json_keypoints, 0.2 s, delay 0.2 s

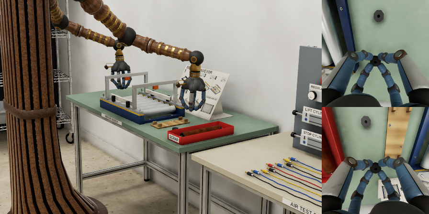R 670 -399 913, 1 13 -99, 71 70 9, 29, tips 0 -24 179, 25 0 179, -1 25 178, -24 0 179. L 668 384 896, 0 -12 -99, -71 70 -9, 26, tips 0 23 178, 23 0 178, 0 -22 178, -23 0 178. Base. Camera -934 -2466 1568, 54 80 -24, 83 -56 0
{"right": {"points": [668.9, -414.3, 1031.7, 652.3, -416.3, 910.4, 687.1, -382.2, 914.9], "thumb": [0.0, -24.0, 178.6], "index": [24.9, -0.2, 179.0], "middle": [-0.5, 24.5, 178.5], "ring": [-23.5, -0.2, 178.7]}, "left": {"points": [667.2, 398.4, 1015.4, 651.4, 400.7, 894.2, 684.0, 368.2, 898.2], "thumb": [0.0, 23.4, 178.0], "index": [22.8, 0.3, 178.1], "middle": [0.2, -22.4, 178.2], "ring": [-23.0, 0.3, 177.9]}, "base": [0.0, 0.0, 0.000]}

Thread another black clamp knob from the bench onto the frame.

{"right": {"points": [704.5, -327.6, 1047.4, 692.0, -324.2, 926.9, 716.1, -300.5, 929.8], "thumb": [0.0, -15.2, 173.6], "index": [10.8, -0.1, 171.9], "middle": [0.5, 12.6, 172.5], "ring": [-11.4, 0.7, 172.6]}, "left": {"points": [702.2, 349.5, 1047.9, 690.7, 346.5, 927.5, 713.1, 324.1, 930.1], "thumb": [0.0, 15.1, 173.7], "index": [10.0, 0.1, 171.9], "middle": [0.3, -9.8, 171.8], "ring": [-10.1, 0.0, 171.5]}, "base": [-0.2, 0.0, 0.000]}
